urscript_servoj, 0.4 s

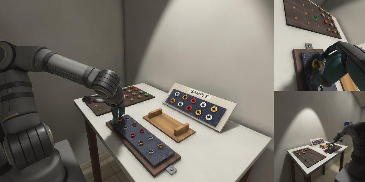R joints -97 38 -133 136 65 78 -101, 343 -8 30, 0 0 -100, 77 64 0, 11, tips 14 22 90, 14 56 91, 5 36 55. Torso joints 381. Base. Camera 106 -458 359, 54 75 -38, 81 -58 0
servoj([-1.6923, 0.6625, -2.3272, 2.3764, 1.1431, 1.3633, -1.7591])
rq_move(220)
set_thumb([0.014, 0.022, 0.090])
set_index([0.014, 0.056, 0.091])
set_middle([0.005, 0.036, 0.055])
set_torso([0.381])
set_base([0.000, 0.000, 0.0000])

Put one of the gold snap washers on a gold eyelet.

servoj([-1.6867, 0.6500, -2.3085, 2.3871, 1.1512, 1.3405, -1.7741])
rq_move(255)
set_thumb([0.015, 0.026, 0.089])
set_index([0.015, 0.052, 0.090])
set_base([0.000, 0.000, 0.0005])
